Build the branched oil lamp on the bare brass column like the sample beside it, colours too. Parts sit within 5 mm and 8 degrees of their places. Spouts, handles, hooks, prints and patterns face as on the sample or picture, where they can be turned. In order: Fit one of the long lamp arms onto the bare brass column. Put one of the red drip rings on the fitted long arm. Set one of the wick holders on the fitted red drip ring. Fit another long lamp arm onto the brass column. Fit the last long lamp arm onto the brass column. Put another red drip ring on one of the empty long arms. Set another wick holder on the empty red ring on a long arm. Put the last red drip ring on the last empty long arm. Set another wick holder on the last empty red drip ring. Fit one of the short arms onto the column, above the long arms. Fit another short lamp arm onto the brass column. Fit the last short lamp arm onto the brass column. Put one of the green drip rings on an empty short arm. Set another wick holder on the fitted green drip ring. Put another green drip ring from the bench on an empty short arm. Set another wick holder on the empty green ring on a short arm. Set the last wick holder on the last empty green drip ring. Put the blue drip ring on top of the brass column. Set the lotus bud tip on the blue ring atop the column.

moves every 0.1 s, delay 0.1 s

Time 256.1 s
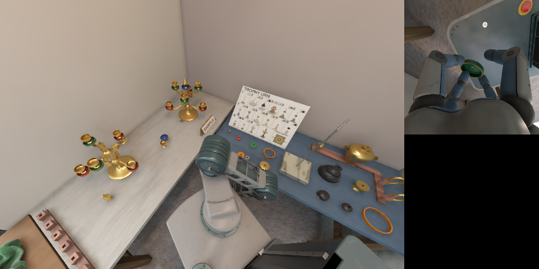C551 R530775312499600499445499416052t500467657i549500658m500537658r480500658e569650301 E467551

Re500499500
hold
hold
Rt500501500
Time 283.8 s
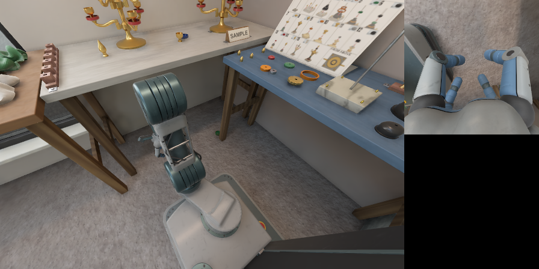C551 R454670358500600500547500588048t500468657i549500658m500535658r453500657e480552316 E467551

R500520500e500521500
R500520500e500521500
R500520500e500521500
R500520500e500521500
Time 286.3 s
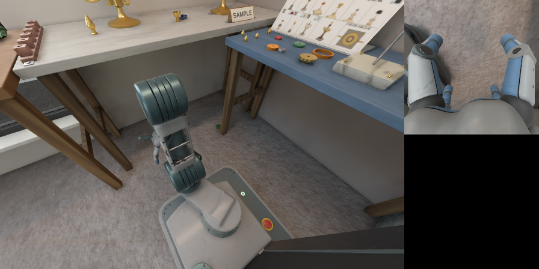C551 R456669359500600500548500588151t500415658i585500658m500585658r415500658e481552315 E467551

R525524520500507500500t500511500i490500500m500490500r511500500
R530528523500509500500t500512500i489500500m500489500r511500500
R531529524500510500500t500512500i489500500m500489500r512500500
R531529524501510500500t500512500i489500500m500489500r511500500
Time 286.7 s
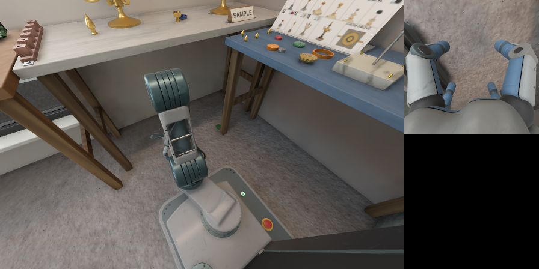C551 R467680367500600499557500582124t500430658i572500658m500573658r428500658e481555327 E467551

R531529525501511500500t500512500i489500500m500489500r511500500
R531529525501512500500t500512500i489500500m500489500r512500500
R531530524501512500500t500512500i489500500m500489500r512500500
R531530524501512500500t500512500i489500500m500489500r512500500
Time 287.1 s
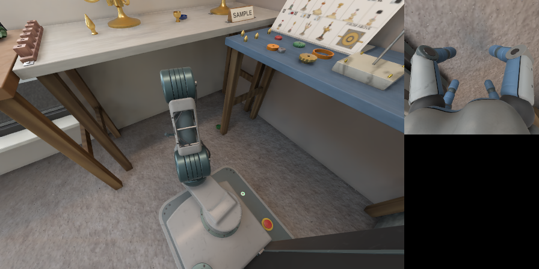C551 R480693378500600500570500572095t500446658i559500658m500559658r442500658e486562345 E467551

R530529524500512500500t500505500i488500500m500488500r512500500
R530529524500512500500t500505500i489500500m500489500r505500500
R531529524501512500500i494500500m500494500r506500500
R531529524501511500500i498500499m500498499r503500499
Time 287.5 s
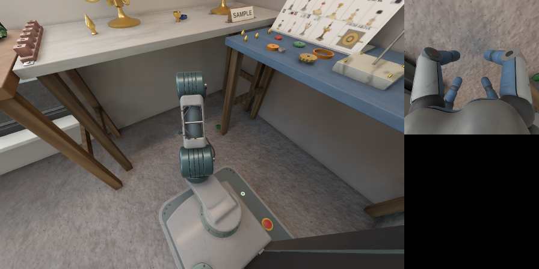C551 R493706388500600499581500558073t500455658i546500658m500546658r453500658e494572360 E467551

R531529524501511500500t500506499i492500498m500492498r510500498
R531529524500510500500t500501500i498500500m500498500r501500500
R530528524501509500500t500499500
R525524520501507500500r497500501
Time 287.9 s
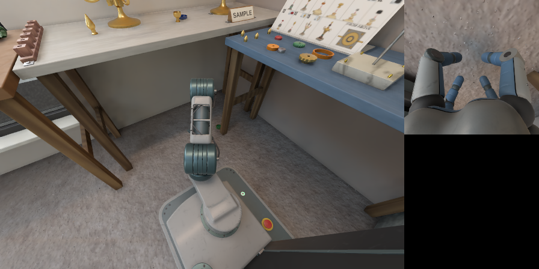C551 R506718398500600499590500545065t500458657i542500657m500542657r458500657e504584372 E467551

R519518515501504500500
R511511509501502500500i501500500
R506506505
R502502503500501500500
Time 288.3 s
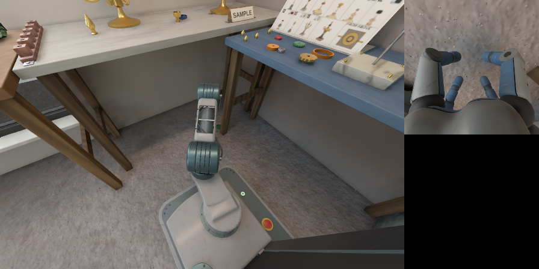C551 R514725404500600500592500539068t500457657i543500658m500543658r457500658e511593377 E467551

hold
hold
hold
B504500499
B511500498
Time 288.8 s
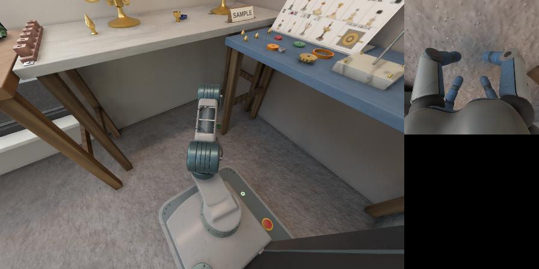C551 R514726404500600500592500538068t500457657i544500658m500543658r457500658e511594377 E467551

B521500497
B530500495
B538500493
B546500491
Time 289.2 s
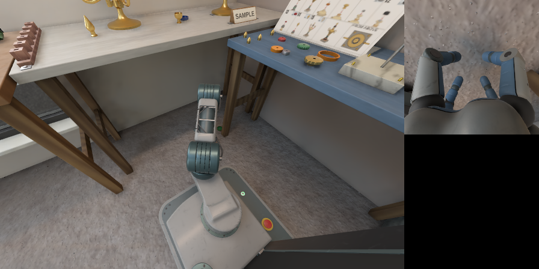C551 R514726404500600500592500538068t500457657i544500658m500543658r456500658e511593377 E467551

B553499491
B558499490
B562499491
B565499491
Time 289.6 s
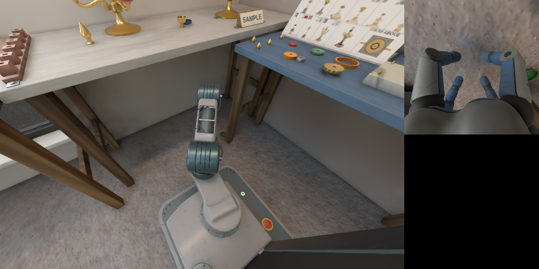C551 R514726404500600500592500538068t500457657i544500658m500543658r456500658e511594377 E467551

B567499489
B568499489
B567499490
B564500490
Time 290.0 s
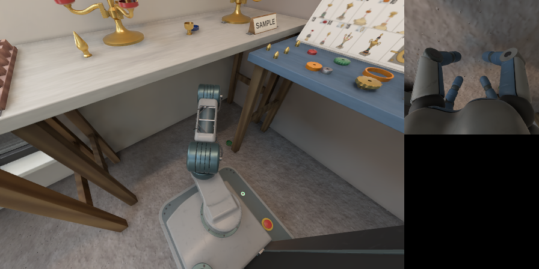C551 R514726404500600500592500538068t500457657i544500658m500543658r456500658e511594377 E467551

B560500491
B555500490
B549499490
B543500492
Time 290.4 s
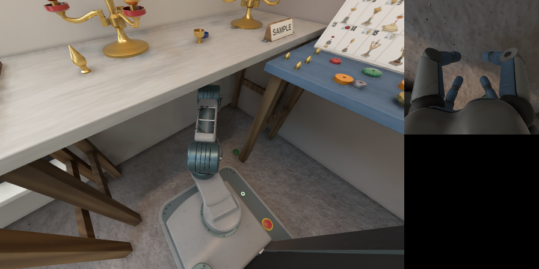C551 R514726404500600500592500538068t500457657i544500658m500543658r456500658e511594377 E467551

B535500495
B526500497
B517500496
hold
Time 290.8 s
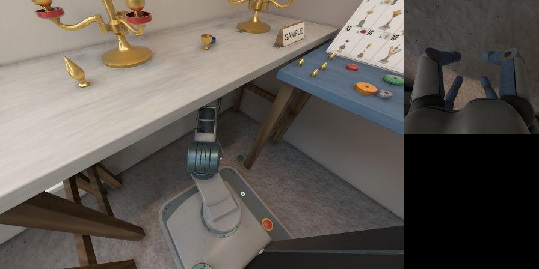C551 R514726404500600500592500538068t500457657i544500658m500543658r456500658e511594377 E467551

hold
hold
hold
R509501499500502500500
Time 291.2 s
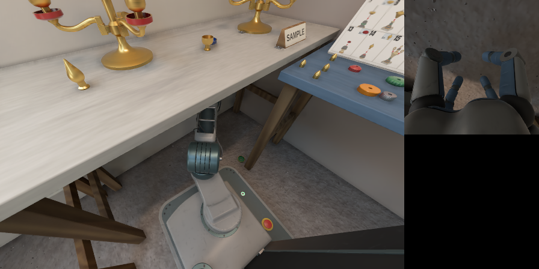C551 R514726404500600500592500538068t500457657i544500658m500543658r456500658e511594377 E467551

R520503499500504500500
R534505498500507500500
R542506498500510500500
R547506497500513500500
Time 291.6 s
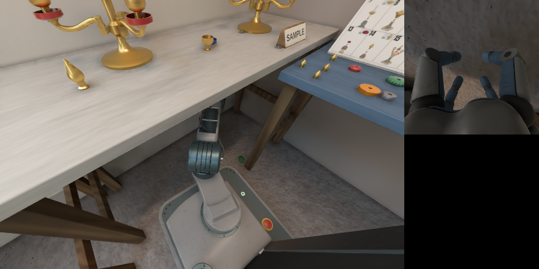C551 R522727404500600500594500533068t500457657i544500658m500543658r456500658e517594377 E467551

R547506497500514500500
R548506497500515500500
R547506497500515500500
R547507497500514500500
